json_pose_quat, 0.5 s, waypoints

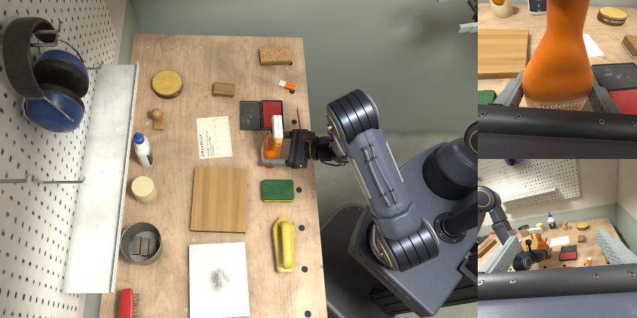R 349 -300 407, 59 80 -7, 79 -60 -14, 110. L 501 174 60, 76 53 -38, 57 -82 -1, 80. Camera 223 658 1188, 26 -32 -91, -71 -70 4
{"right": {"position": [0.349, -0.300, 0.407], "rotation": [0.349, -0.675, -0.282, -0.586], "gripper": 0.110}, "left": {"position": [0.501, 0.174, 0.060], "rotation": [0.168, -0.794, -0.244, -0.531], "gripper": 0.080}}

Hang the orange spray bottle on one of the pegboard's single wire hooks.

{"right": {"position": [0.349, -0.300, 0.408]}, "left": {"position": [0.515, 0.210, 0.155], "rotation": [0.170, -0.793, -0.243, -0.532], "gripper": 0.070}}
